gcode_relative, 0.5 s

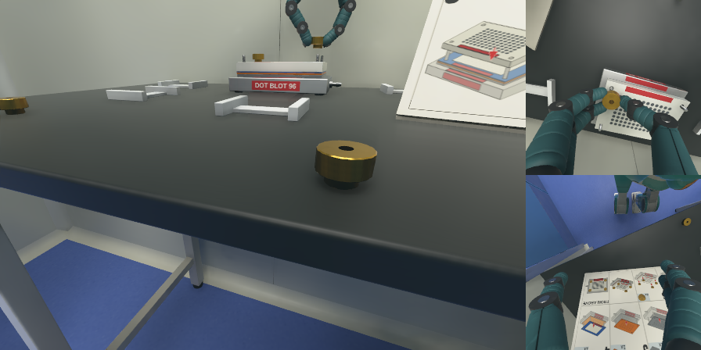R 330 -171 257, 0 0 -100, 0 100 0, 126, tips 0 -75 146, 12 74 147, -12 74 147. L 575 290 94, 0 0 -100, -58 82 0, 15, tips 0 16 145, 12 -17 146, -12 -16 146. Base. Head 40 25. Camera 156 59 51, 69 58 -42, 64 -77 0

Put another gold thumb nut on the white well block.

T2 G91 G1 X-1.4 Y-2.7 Z-5.0 A0.0 B0.0 C0.0 S0.3
